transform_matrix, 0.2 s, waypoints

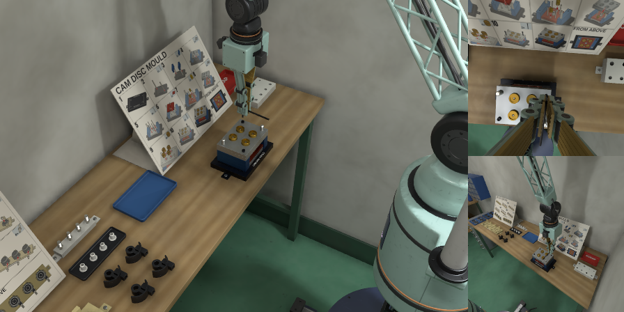R 654 -129 147, 0 0 -100, -7 -100 0, 4. Camera 54 994 1122, 36 -64 -68, -87 -50 1
matrix: 0.998 -0.067 0.000 0.654 -0.067 -0.998 -0.002 -0.129 0.000 0.002 -1.000 0.147; gripper: 0.004

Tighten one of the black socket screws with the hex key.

matrix: 1.000 0.029 0.000 0.654 0.029 -1.000 -0.002 -0.129 0.000 0.002 -1.000 0.136; gripper: 0.000
